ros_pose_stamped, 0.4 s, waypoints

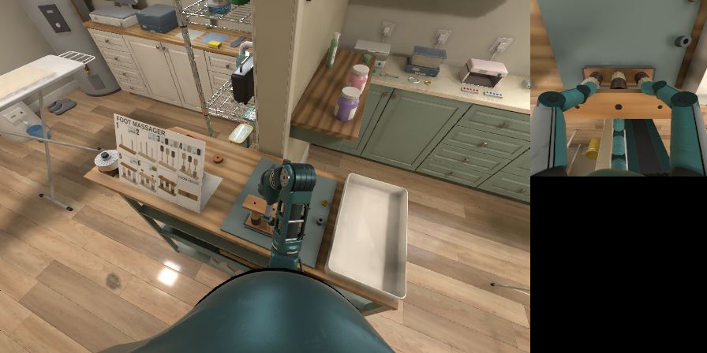R 453 21 172, 0 0 -100, -72 -70 0, 71, tips 0 -45 153, 40 23 153, -34 20 154. Base. Camera 104 9 787, 60 7 -79, 12 -99 0
pose: {position: {x: 0.4529, y: 0.0205, z: 0.1717}, orientation: {x: -0.921, y: 0.389, z: 0.001, w: 0.002}}
gripper: {position: 0.0708}
thumb: {thumb_x: 0.0000, thumb_y: -0.0453, thumb_z: 0.1534}
index: {index_x: 0.0400, index_y: 0.0231, index_z: 0.1527}
middle: {middle_x: -0.0343, middle_y: 0.0198, middle_z: 0.1541}
base: {forward: 0.0000, left: 0.0000, turn_left: 0.000}

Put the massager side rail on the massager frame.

pose: {position: {x: 0.4539, y: 0.0206, z: 0.1655}, orientation: {x: -0.920, y: 0.391, z: 0.000, w: 0.003}}
gripper: {position: 0.0559}
thumb: {thumb_x: 0.0000, thumb_y: -0.0419, thumb_z: 0.1526}
index: {index_x: 0.0360, index_y: 0.0207, index_z: 0.1524}
middle: {middle_x: -0.0233, middle_y: 0.0134, middle_z: 0.1515}
base: {forward: 0.0001, left: 0.0000, turn_left: 0.000}
